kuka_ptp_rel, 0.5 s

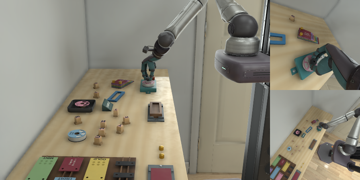R joints 80 63 55 120 54 -54 -66, 421 -275 64, 0 1 -100, 54 -84 -1, 17, tips 15 30 124, 24 62 125, 6 61 125, -11 43 56, -22 42 51. Torso joints 730. Base. Camera 580 1262 516, -5 -95 -32, -100 6 -1

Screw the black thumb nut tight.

PTP_REL {A1 -11.73, A2 7.93, A3 3.33, A4 -21.11, A5 30.74, A6 -27.76, A7 33.51}
GRIP(2.3)
